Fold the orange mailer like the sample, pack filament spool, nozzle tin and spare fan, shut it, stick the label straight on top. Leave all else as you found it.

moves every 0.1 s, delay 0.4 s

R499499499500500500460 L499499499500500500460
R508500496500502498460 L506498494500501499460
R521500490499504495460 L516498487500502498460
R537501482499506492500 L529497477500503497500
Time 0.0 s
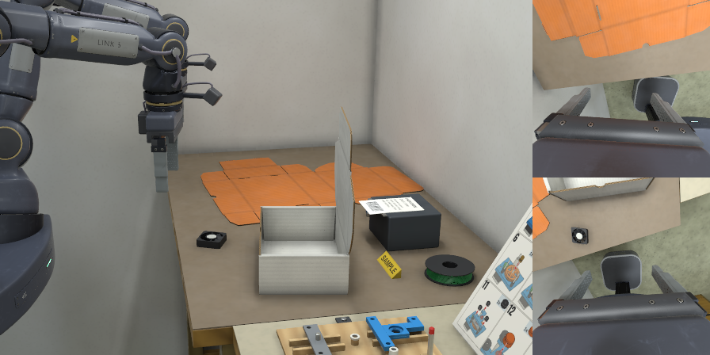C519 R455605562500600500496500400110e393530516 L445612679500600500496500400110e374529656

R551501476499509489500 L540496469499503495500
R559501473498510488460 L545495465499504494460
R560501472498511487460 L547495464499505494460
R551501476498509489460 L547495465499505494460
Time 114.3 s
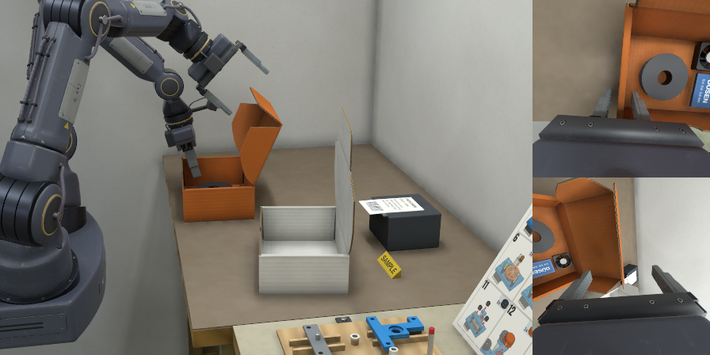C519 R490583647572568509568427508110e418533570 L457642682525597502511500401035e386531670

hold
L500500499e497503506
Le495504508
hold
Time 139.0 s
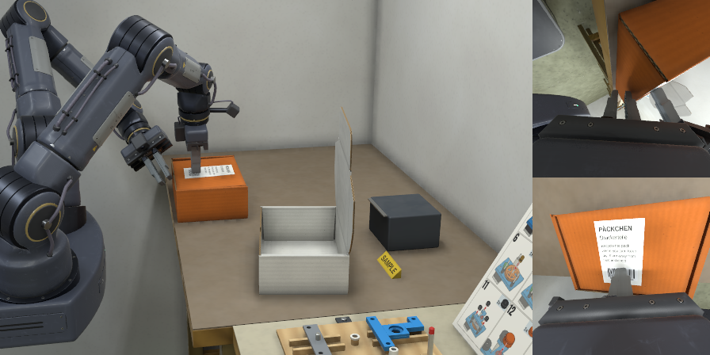C519 R457631655498598521518521404000e444547571 L441637656549553431581444515012e357550691

hold
R497498498500501502500 L495493511
R500493498499502501540 L491486524501499501540
R504492499494502500540 L496474535502499505540
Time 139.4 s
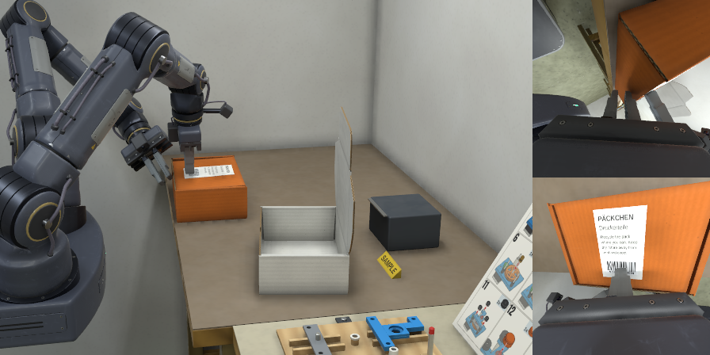C519 R455632655497598521518521404000e443546571 L441637656549553431581444515012e357550691

R504493500489501499540 L505465540503499510540e514475477
R503499500486501498540 L512460542504498512540e518479481
R501503499487500497540 L513460539505498512540e517486488
R500507499492500498531 L511466532504498510540
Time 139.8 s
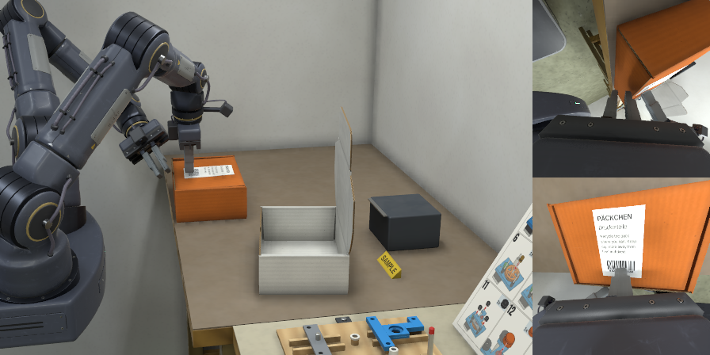C519 R455630655497598519516520403000e443546570 L439633662549554432582445515012e356547688

R500509499 L507477521503499506540
R499507499 L503488510501499503535
R500502499
R503498499 L499500500500500500500
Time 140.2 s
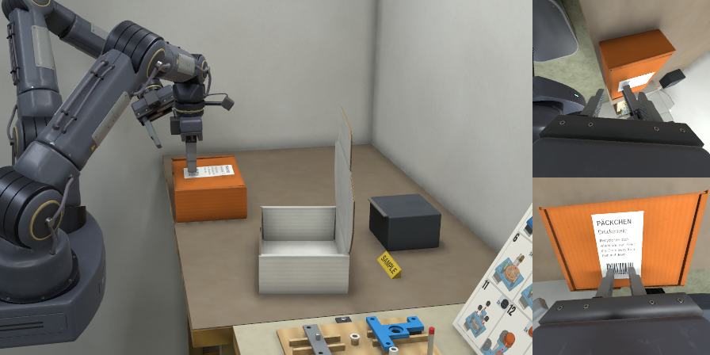C519 R456630655500600501516501401034e440550580 L444617680540566437590459514068e364538679

R508494500
R519494502
R526498503
R520504502
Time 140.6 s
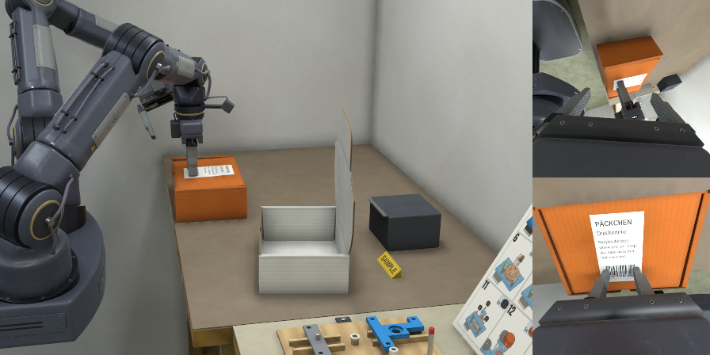C519 R457632655500600500515500401043e439551581 L445613684538569438592463515110e366537679

R507506500
R500504499
hold
R504498500
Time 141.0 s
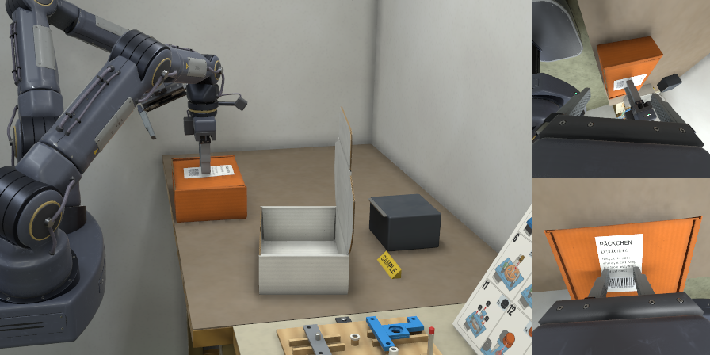C519 R465631656500600500515500401043e442555582 L445613685538569438592462515110e366538679

R510494500
R520494502
R526498503
R519504502
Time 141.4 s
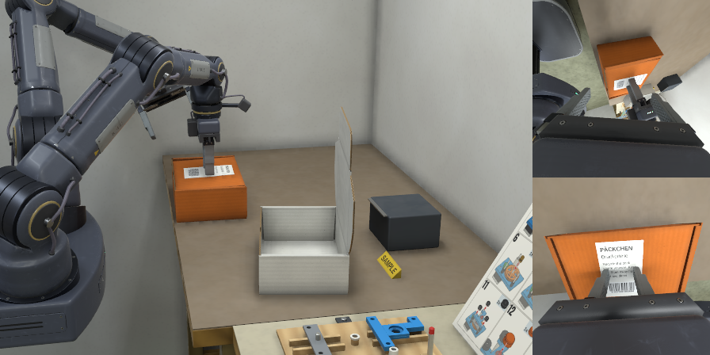C519 R466631656500600500515500401043e443556583 L445613684538569438592462514110e366538679

R508506500
R500504499
hold
R499504499
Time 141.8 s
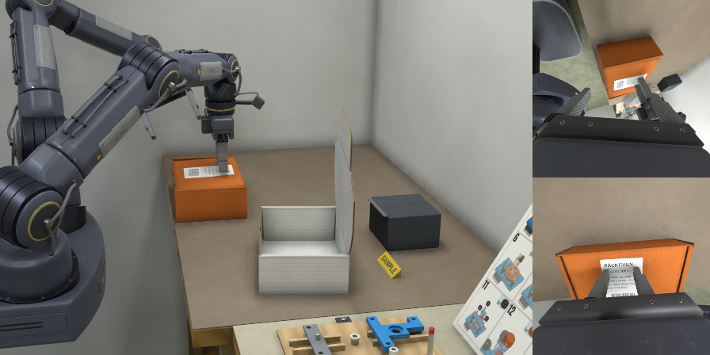C519 R475630658500600500515500401043e445560585 L445613685538569438592462514110e366538679

hold
hold
R499489499
R497474496500500500540
R489462481501500498540e496471478
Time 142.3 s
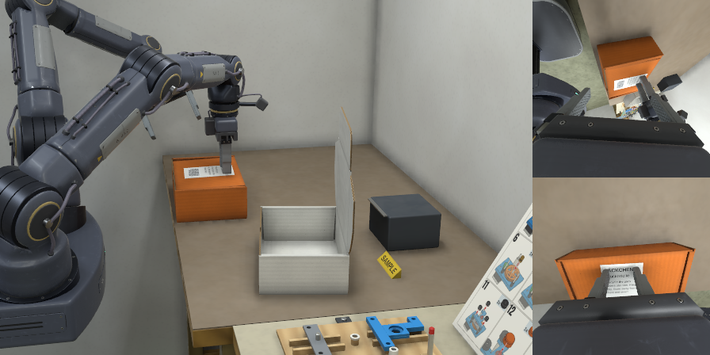C519 R476631658500600500515500401043e445562586 L445613684538569438592462514110e366538679

R480462464501500497540
R474468452501500496540
R470476447501500495540
R469480445500500494539
R469480444500500495500
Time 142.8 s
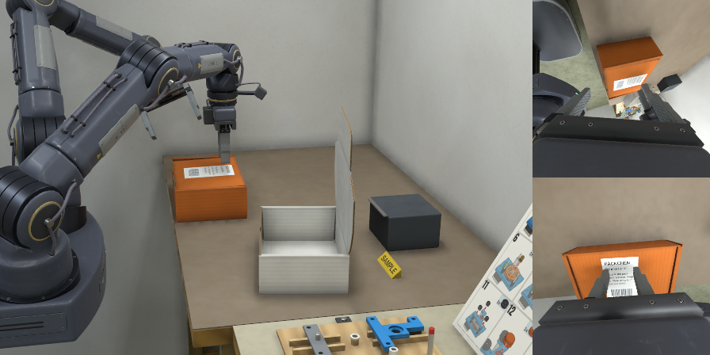C519 R474623655501600500515500401043e444557582 L445613685538569438592462515110e366538679

R470481445500500495500
R471482447501500495500
R475485457500500496500
R482489470500500498500
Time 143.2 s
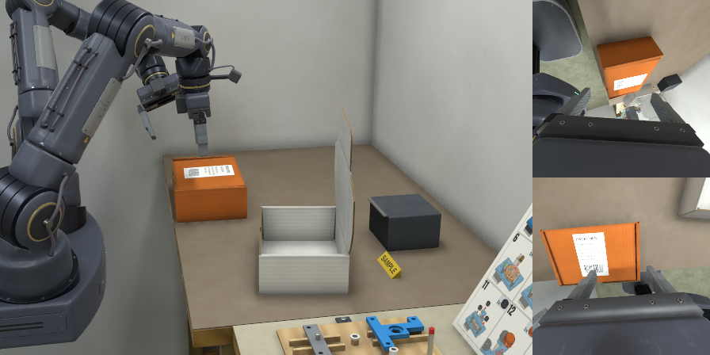C519 R463611634509600502516500401097e436536559 L445613684538569438592462514110e366538679

R491495485
R497498494
R499499498499500500500
hold
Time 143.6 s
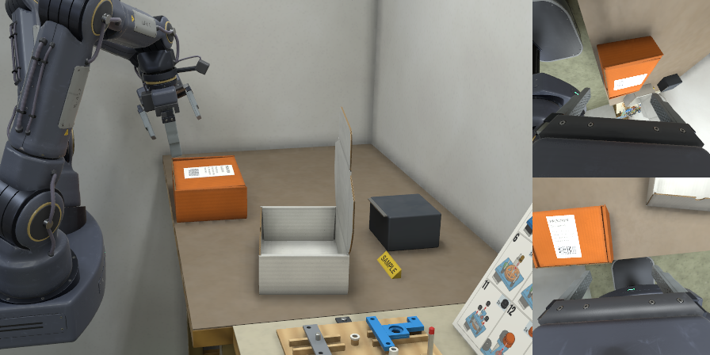C519 R451604613516599503516501401110e424526537 L445613684538569438592462514110e366538680

hold
R500500499
hold
hold
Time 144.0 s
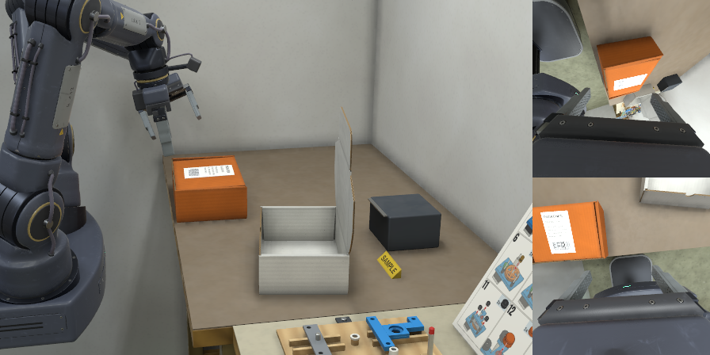C519 R449603609517599503516500401110e422525533 L445613685538569438592462514110e366538680

hold
hold
hold
hold
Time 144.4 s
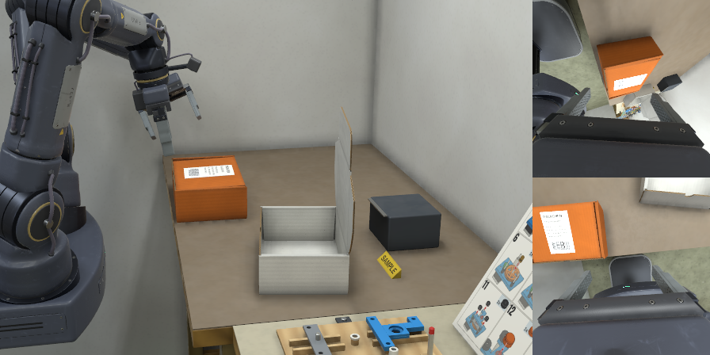C519 R449603609517599502516500401110e422525534 L445613684538569438592462514110e366538680

hold
hold
hold
hold
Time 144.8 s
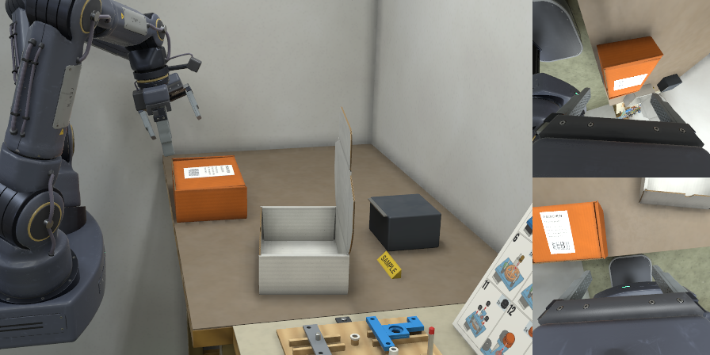C519 R449603609517599502516500401110e422525534 L445613684538569438592462514110e366538680

hold
hold
hold
hold
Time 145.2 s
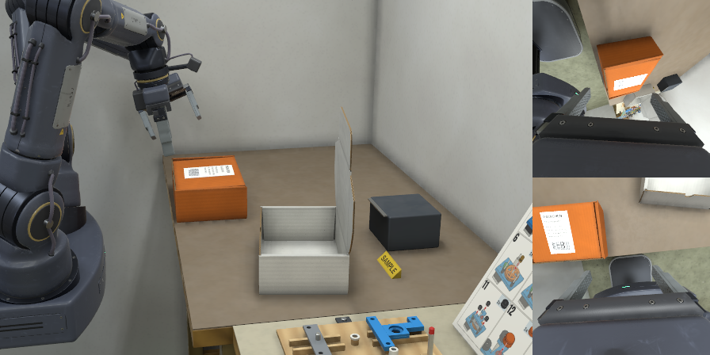C519 R449603609517599502516500401110e422525534 L445613684538569438592462514110e366538680

done
